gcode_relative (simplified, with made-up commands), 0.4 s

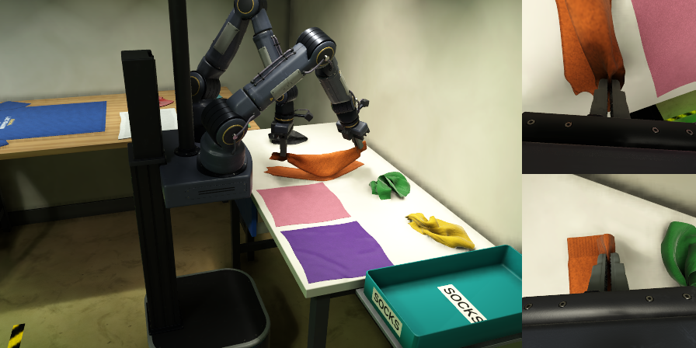R 615 -10 909, 48 24 -85, 44 -90 0, 5. L 320 7 905, 0 0 -100, -51 -86 0, 4. Base. Camera -187 -1434 1568, 25 86 -44, 96 -28 1

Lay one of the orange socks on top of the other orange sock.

T1 G91 G1 X0.5 Y15.6 Z-24.7 A0.0 B0.0 C0.0 S6.5
T2 G91 G1 X0.8 Y15.8 Z-24.0 A0.0 B0.0 C0.0 S0.0
